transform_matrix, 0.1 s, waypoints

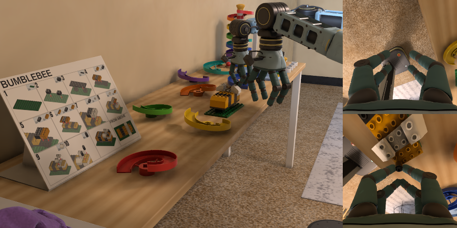R 536 -134 103, -4 -10 -99, 81 -58 3, 8, tips 19 -14 129, 19 11 130, -19 5 131, -19 -4 131. L 307 390 191, -1 -1 -100, 87 -50 0, 37, tips 18 27 131, 19 -27 131, -19 -26 131, -19 26 131. Base. Camera 55 1506 492, 42 -86 -30, -90 -44 0
right matrix: 0.580 0.813 -0.043 0.536 0.807 -0.581 -0.105 -0.134 -0.110 0.026 -0.994 0.103; gripper: 0.008; thumb: 0.019 -0.014 0.129; index: 0.019 0.011 0.130; middle: -0.019 0.005 0.131; ring: -0.019 -0.004 0.131
left matrix: 0.498 0.867 -0.005 0.307 0.867 -0.498 -0.006 0.390 -0.008 -0.002 -1.000 0.191; gripper: 0.037; thumb: 0.018 0.027 0.131; index: 0.019 -0.027 0.131; middle: -0.019 -0.026 0.131; ring: -0.019 0.026 0.131
base: 0.000 0.000 0.000

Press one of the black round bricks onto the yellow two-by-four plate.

right matrix: 0.580 0.814 -0.043 0.536 0.807 -0.581 -0.105 -0.133 -0.111 0.026 -0.994 0.098; gripper: 0.000; thumb: 0.019 0.014 0.114; index: 0.019 -0.032 0.091; middle: -0.019 -0.037 0.090; ring: -0.019 0.039 0.089
left matrix: 0.498 0.867 -0.006 0.307 0.867 -0.498 -0.005 0.390 -0.008 -0.002 -1.000 0.190; thumb: 0.018 0.026 0.131; index: 0.019 -0.026 0.131
